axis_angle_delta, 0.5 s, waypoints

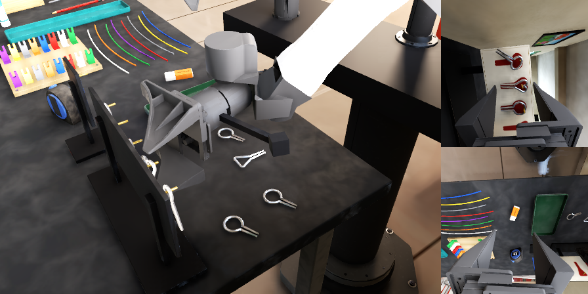R 364 -283 166, 21 -3 -98, 23 97 2, 75. L 651 64 123, 99 13 0, 0 0 100, 75. Camera 792 393 453, -44 -62 -65, -79 62 -5

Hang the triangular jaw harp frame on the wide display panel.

right position: 0.1 0.0 0.0; rotation: -0.47 -0.28 0.84 0.1
left position: -0.5 0.2 -0.4; rotation: 0.09 -0.19 0.98 0.6
